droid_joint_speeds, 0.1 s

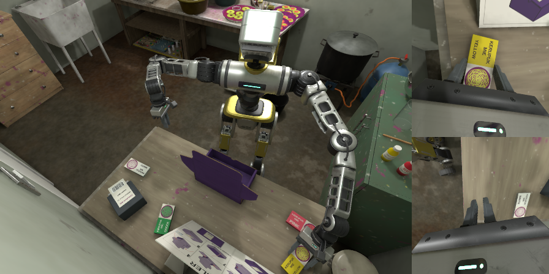R joints 123 108 -109 134 -84 95 -63, 274 -372 181, 14 14 -98, 99 0 14, 14. L joints 80 32 -104 38 -58 44 -40, 677 294 37, 46 -30 -84, -55 -83 0, 59. Torso joints 436. Base. Camera 866 27 969, -57 -19 -80, -26 96 -5

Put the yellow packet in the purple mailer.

[0.00, 0.00, 0.00, 0.00, 0.00, 0.00, 0.00, 0.87, 0.00, 0.00, 0.00, 0.00, 0.00, 0.00, 0.00, 0.49, 0.000, 0.000, 0.000, 0.00]
